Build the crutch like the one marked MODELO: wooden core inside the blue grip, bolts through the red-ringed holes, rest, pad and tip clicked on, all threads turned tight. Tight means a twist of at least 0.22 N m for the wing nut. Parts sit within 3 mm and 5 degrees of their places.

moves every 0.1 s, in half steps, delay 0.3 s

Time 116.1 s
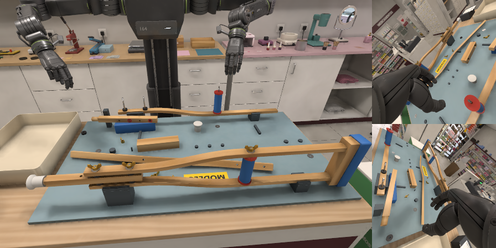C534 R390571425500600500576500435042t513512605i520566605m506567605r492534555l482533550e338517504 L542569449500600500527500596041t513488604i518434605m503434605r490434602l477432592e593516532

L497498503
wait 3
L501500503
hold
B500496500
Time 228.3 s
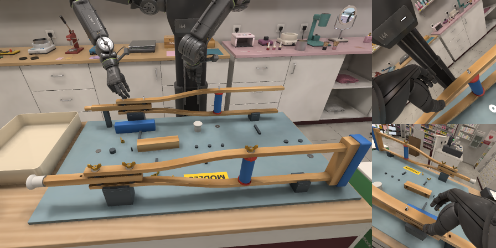C534 R436592450536593511508509401041t512512605i520567606m505565605r492534555l482533550e388492504 L512583455509599509498509400040t512487604i517434606m503434606r489433602l477432592e548496465

Ri497505498m501499485
Rm501499493
Rm500500496
hold
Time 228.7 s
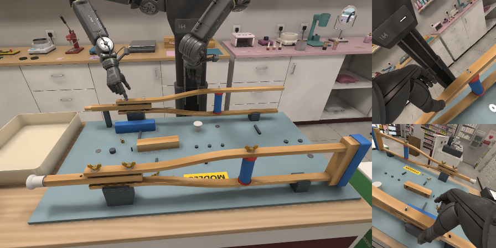C534 R436592450536593511508509401056t513492604i514586605m505537570r492534555l482533550e388492504 L512583455509599509498509400040t512487604i517434606m503434606r489433602l477432592e548495465

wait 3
R493496495497502501500
R472494477487508506500
R436488447476516513500e477528539
R396484422465526519500e469550557
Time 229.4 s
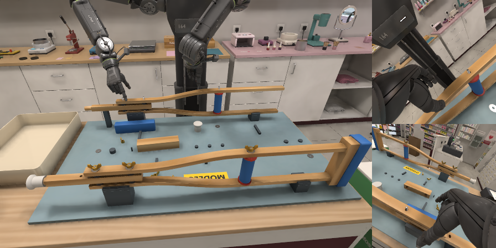C534 R436592450536593511508509401060t513490603i513589604m505537562r492534555l482533550e388492504 L512583455509599509498509400040t512487604i517434606m503434606r489433602l477432592e548495465

R360484406461536526500e466576569
R336494406461544532500e469602567
R331512415468548535500e479630558
R350538426481548534500e493656542
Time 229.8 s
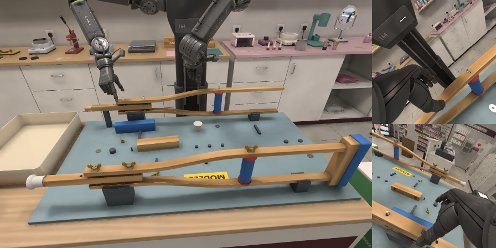C534 R427591442531595498500498400060t513490603i513589604m505537562r492534555l482533550e385496509 L512583455509599509498509400040t513487604i517434606m503434606r489433602l477432592e548495465

R388568438498540529500e512674513
R447590440513528522500
R508598437525514513500
R559590432531498507500
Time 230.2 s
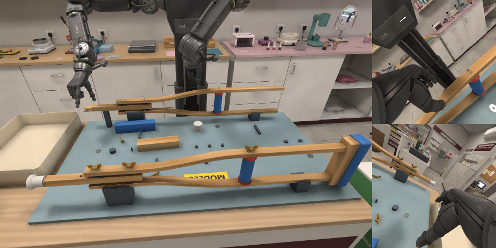C534 R398592426510596475477477405060t513490603i513589604m505537562r492534555l482533550e381514519 L512583455509599509498509400040t513487604i517434606m503434606r489433602l477432592e548495465

R596572431531486503500
R608550437528478500500
R598528448520478499500
R572512467513482498500e546532449
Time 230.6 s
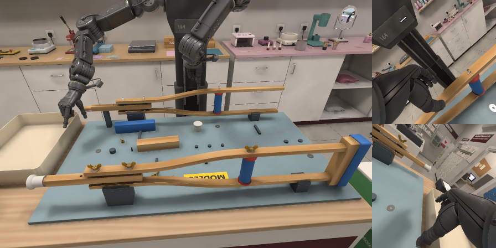C534 R393608415498599485468485406060t513490603i513589604m505537562r492534555l482533550e388541513 L512583455509599509498509400040t512487604i517434606m503434606r489433602l477432592e549495465

R540504485e529520472
hold
R504498501
hold
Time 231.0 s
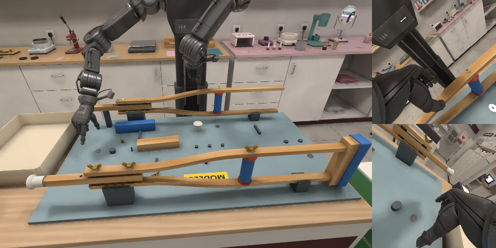C534 R409615406500600499480499402060t513490603i513589604m505537562r492534555l482533550e398551501 L512583455509599509498509400040t512487604i517434606m503434606r489433602l477432592e549495465

hold
hold
hold
hold
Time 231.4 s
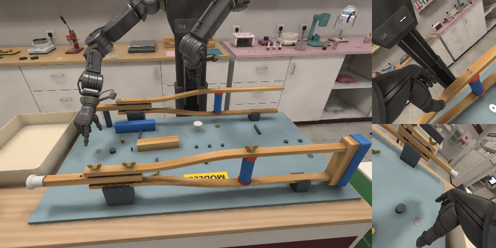C534 R411616405500600500481500402060t513490603i513589604m505537562r492534555l482533550e400552500 L512583455509599509498509400040t512487604i517434606m503434606r489433602l477432592e548495465

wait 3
R503516503t500503501i500499501
R503534503t500509499i500493501
R503556503t500513495i500489497
R501566503t500514489i500487491
R501562503t500512488i500488487
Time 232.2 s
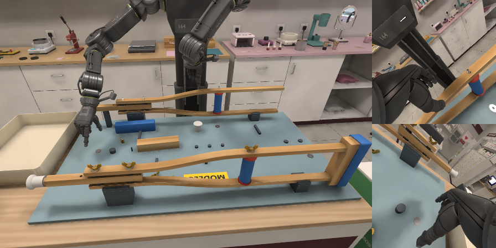C534 R411617405500600500481500402058t513491604i513588604m505537562r492534555l482533550e400553499 L512583455509599509498509400040t512487604i517434606m503434606r489433602l477432592e548495465

R501550503t500511491i500490490
R503530503t501510496i501490495
Rt500506499i501495499m500500499r500500499l500500499
Rt500502500i500498500m500499500r499500500
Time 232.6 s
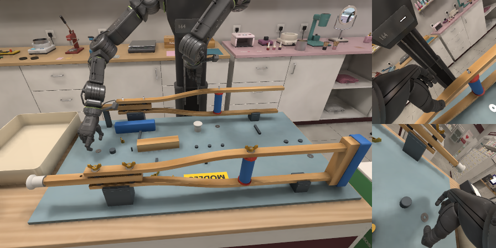C534 R411628405500600500481500402032t513509593i513570594m505537562r492534555l482533550e404557498 L512583455509599509498509400040t512487604i517434606m503434606r489433602l477432592e548495465

Rt500504499i501494498m500500499
Rt501516495i503483493m500500498r500500498l500500498
Rt500500499i500499500m500500501r500500501l500500501
R501502503t500496501m500500501
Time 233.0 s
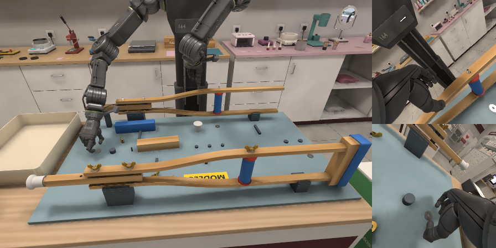C534 R411631405500600500481500402021t513516591i513563592m505536562r491534555l482533550e406559498 L512583455509599509498509400040t513487604i517434606m503434606r489433602l477432592e548495465

R499510502i499507503r500500501
R499518502500498500500i499504501
R501522503l501500500
R503518503
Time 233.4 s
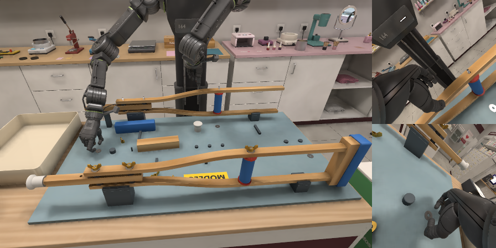C534 R411631405500600500481500402016t514519590i514559591m505536562r491534556l482533550e406559498 L512583455509599509498509400040t512487604i517434606m503434606r489433602l477432592e548495465

hold
R501502503
hold
Rt501505500i501495500
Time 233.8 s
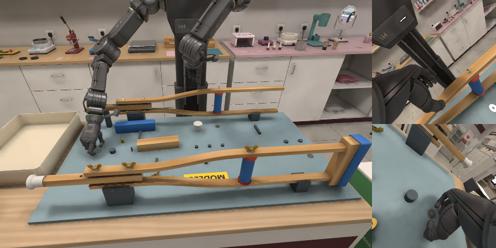C534 R411635405500600500482500402019t514517591i514562591m505536562r491534555l482533550e408560497 L512583455509599509498509400040t512487604i517434606m503434606r489433602l477432592e548495465

hold
hold
Rt500502500i500495500
Ri500495500
Rt500502500
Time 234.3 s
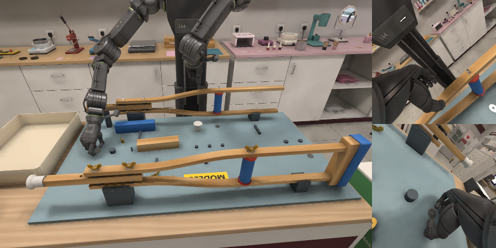C534 R411635405500600500482500402015t514520591i514559591m505536562r491534555l482533550e408560496 L512583455509599509498509400040t512487604i517434606m503434606r489433602l477432592e548495465

Rt500503500i500495500
Rt500503500i500495500
Ri500499500
Rt500501499i500498499l500500499
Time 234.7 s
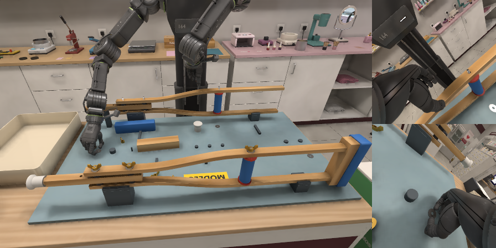C534 R411635405500600500482500402010t514523591i515554591m505536562r491534555l482533550e408560496 L512583455509599509498509400040t512487604i517434606m503434606r489433602l477432592e548495465

Rt501503498i501496498m500500497r500500498l500500498
hold
Rt501505498i501495498r500500497l501500498
Rm500500497l501500498
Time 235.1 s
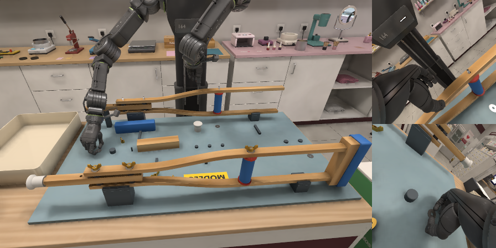C534 R411635405500600500482500402008t514524591i515552592m505536562r491534555l482533550e408560496 L512583455509599509498509400040t513487604i517434606m503434606r489433602l477432592e548495465

Rr500500498
Rm500500497r500500498l500500498
hold
Rm500500498r500500498l500500498
hold
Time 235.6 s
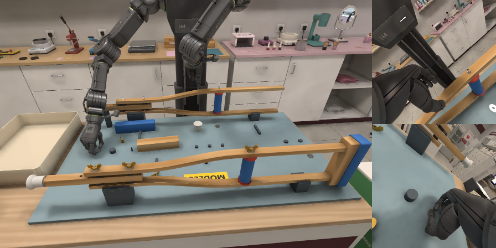C534 R411635405500600500482500402008t514524591i515552592m505537558r492534552l483533547e408560497 L512583455509599509498509400040t512487604i517434606m503434606r489433602l477432592e548495465

R503490503
R503484503
R501478503
R503474503
R504470508
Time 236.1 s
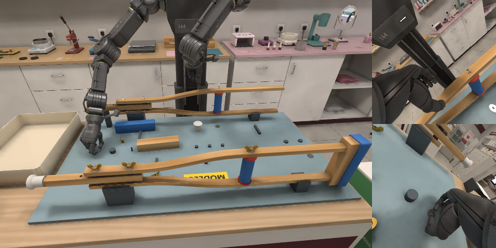C534 R411634405500600500482500402008t514524591i515552592m505537555r492533550l482533545e408560497 L512583455509599509498509400040t512487604i517434606m503434606r489433602l477432592e548495465

R506460513500498500500
R509442522500494500500
R512422530500490500500
R518402538500488500500
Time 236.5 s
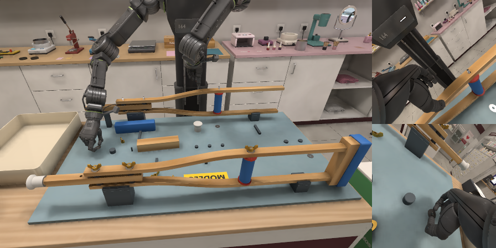C534 R411630405500600500482500402008t515524591i515552592m505537555r492533550l482533545e406559498 L512583455509599509498509400040t512487604i517434606m503434606r489433602l477432592e548495465

R520388545500486500500
R522378551500484500500
R524380558501480498500
R532400576503474499500
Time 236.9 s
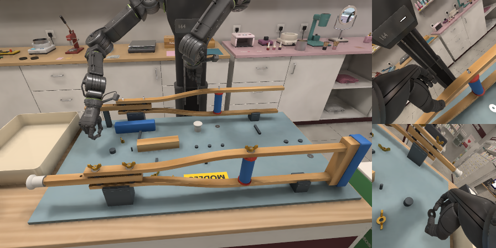C534 R413617410500600500487500401008t515524591i515552592m505537555r492533550l482533545e399553503 L512583455509599509498509400040t512487604i517434606m503434606r489433602l477432592e548495465

R540426595503468499500
R548458613502464501500
R552480621503462499500
R550494620503462499500
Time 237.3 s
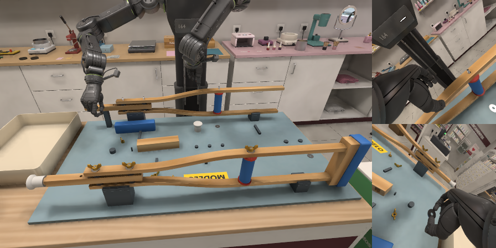C534 R417599420500600499499499400008t515524591i515552592m505537555r492533550l482533545e389540510 L512583455509599509498509400040t512487604i517434606m503434606r489433602l477432592e548495465

R545498610503464499500
R537498590501470498500
R530500569501478498500
R518500543501486498500
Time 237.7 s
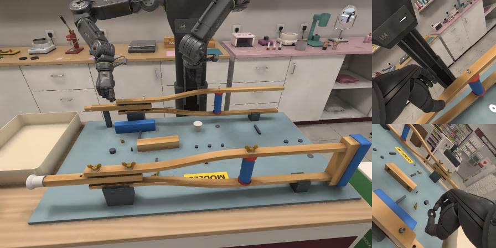C534 R425595439499600500521500402008t515524591i515552592m505537555r492533550l482533545e382523518 L512583455509599509498509400040t512487604i517434606m503434606r489433602l477432592e548495465

hold
hold
hold
hold
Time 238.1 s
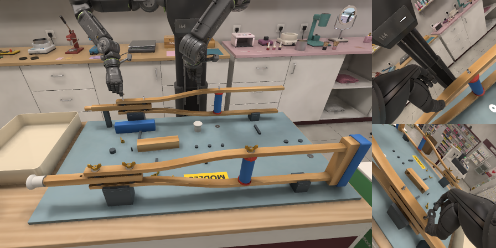C534 R430595449500600500533500406008t515524591i515552592m505537555r492533550l482533545e381512520 L512583455509599509498509400040t512487604i517434606m503434606r489433602l477432592e548496465

hold
hold
hold
R501498504
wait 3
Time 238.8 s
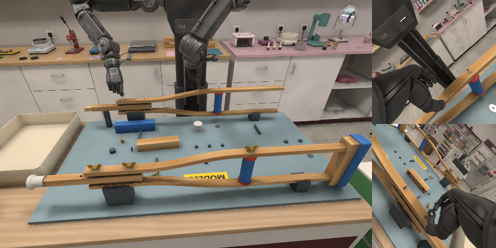C534 R430595450500600500533500406008t515524591i515552592m505537555r492533550l482533545e381511520 L512583455509599509498509400040t512487604i517434606m503434606r489433602l477432592e548495465

R502508501
R500516500
R500520500
R502514501
R502510501
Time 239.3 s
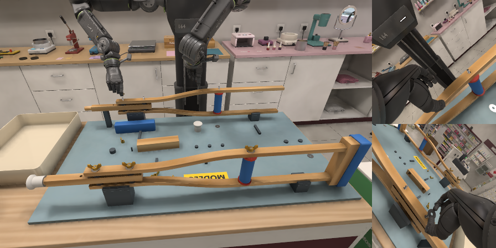C534 R430595450500600500533500406008t515524591i515552592m505537555r492533550l482533545e381511520 L512583455509599509498509400040t512487604i517434606m503434606r489433602l477432592e548495465

R501508503
R503510503
R503510503
R503512503
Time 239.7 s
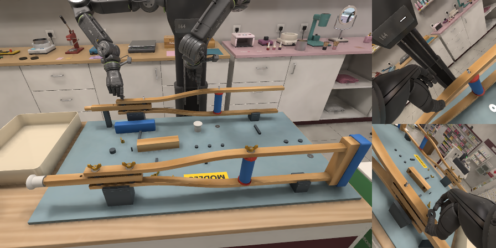C534 R429598449500600500533500406008t515524591i515552592m505537555r492533550l482533545e381514520 L512583455509599509498509400040t513487604i517434606m503434606r489433602l477432592e548495465

R501512503
hold
hold
hold
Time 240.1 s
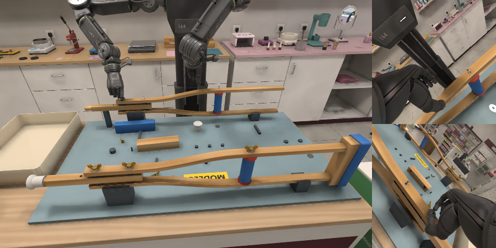C534 R430600449500600500533500406008t515524591i515552592m505537555r492533550l482533545e381516520 L512583455509599509498509400040t512487604i517434606m503434606r489433602l477432592e548495465

Rt500503499i501496499m500501499r500501499l500501499
Rt500501500i500499500m500500499r500501500l500501500
Rt500499500i500501500m500499500r500500501l500499500
Rt500498500i500502500m500499501r500499501l500499500
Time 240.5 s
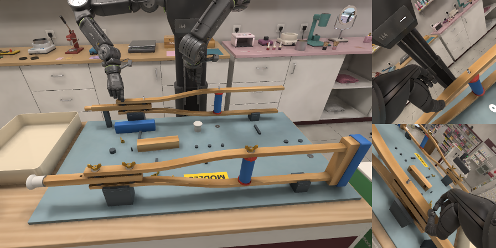C534 R430602449500600500533500406008t515524591i515552592m505537555r492533550l482533545e381517520 L512583455509599509498509400040t512487604i517434606m503434606r489433602l477432592e548495465

Rt500497500i500503500
Rt500497500i500503500
Rt499495500i499508500m500500501l500500501
Rm500500504r500500502
Rm500500505l500501503
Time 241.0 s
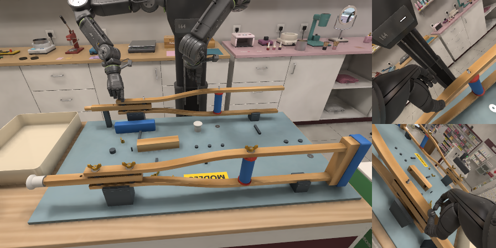C534 R430602449500600500533500406010t515522591i515553592m505536555r492533550l482533544e381517520 L512583455509599509498509400040t512487604i517434606m503434606r489433602l477432592e548495465

Rt500500499i499501500m500501505r500501504l501500503
Rt500501500
R503490503m500500502r500501503
R503482503r500500502l500500502
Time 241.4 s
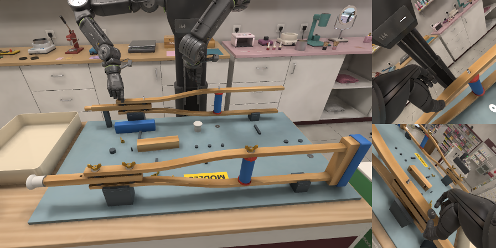C534 R430602449500600500533500406019t514517591i514561592m505536559r492533551l482533546e381517520 L512583455509599509498509400040t512487604i517434606m503434606r489433602l477432592e548495465

R503468503m500500501
R501462503
R501468504
hold
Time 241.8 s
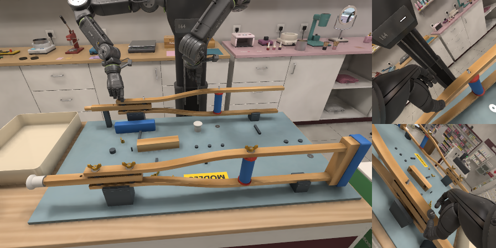C534 R430601449500600500533500406018t514518591i514561592m505536562r492534555l482533549e381516520 L512583455509599509498509400040t512487604i517434606m503434606r489433602l477432592e548495465

hold
R503498503
hold
hold
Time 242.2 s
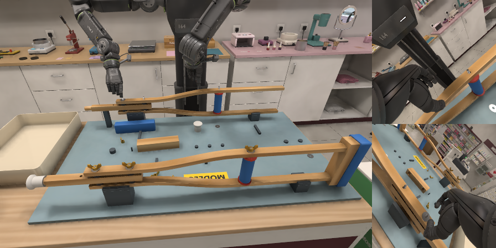C534 R429596449500600500533500406018t514518591i514561592m505537562r492534556l482533550e381511520 L512583455509599509498509400040t513487604i517434606m503434606r489433602l477432592e548495465

Rt500499501i500501502
Rt501495506i499507508
Rt500485512i498517512
Rt501476512i499522510
Rt500477506i501517504
Rt498486500i501510499
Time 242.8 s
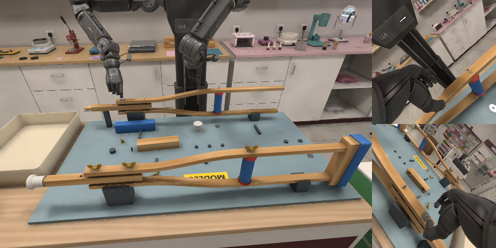C534 R430596449500600500533500406023t514515595i513566598m505537562r492534556l482533550e381512520 L512583455509599509498509400040t512487604i517434606m503434606r489433602l477432592e548495465

Rt498494499
hold
hold
hold
